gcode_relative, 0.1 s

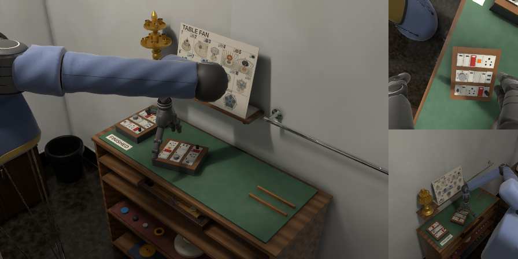R 653 -254 156, -1 1 -100, 95 32 -1, 152, tips 0 -105 169, 15 103 170, -15 103 170. Base. Camera -388 -1335 1238, 62 55 -56, 66 -75 -1

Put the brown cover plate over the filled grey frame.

G91 G1 X-0.9 Y-0.1 Z0.8
